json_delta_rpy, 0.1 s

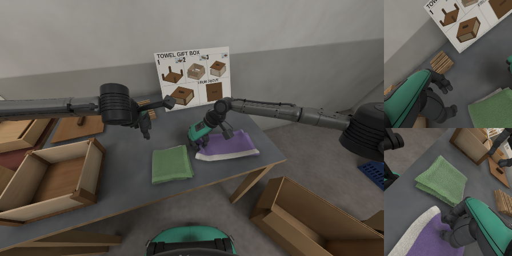R 457 -53 17, 2 -14 -99, -11 98 -14, 5, tips 15 30 125, 23 50 125, 8 49 126, -10 40 59, -21 40 53. L 446 140 142, -1 0 -100, -97 -24 1, 32, tips 15 -24 124, 24 -70 126, 7 -70 125, -10 -41 66, -21 -39 60. Base. Head -3 40. Camera 141 -4 489, 67 -3 -74, -4 -100 1

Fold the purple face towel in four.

{"right": {"position": {"x": 1.1, "y": -7.7, "z": 12.4}, "rotation": {"roll": 0.3, "pitch": -0.1, "yaw": 0.0}, "grip": 0.00, "little": {"little_x": -0.2, "little_y": 0.6, "little_z": -1.1}}, "left": {"grip": 0.34}}
